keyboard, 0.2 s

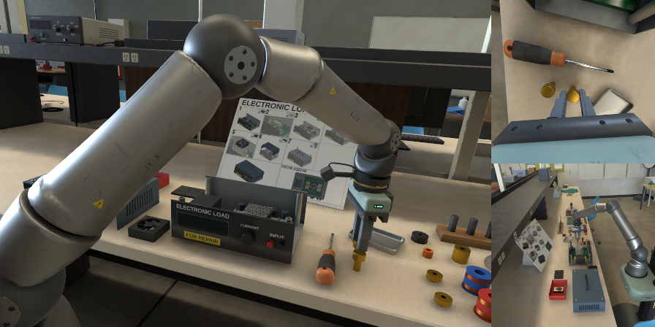R 261 349 600, 0 100 0, 3 0 100, 24. Base. Camera 388, 2 30 95, 100 -6 0

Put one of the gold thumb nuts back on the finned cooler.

> r26 x23
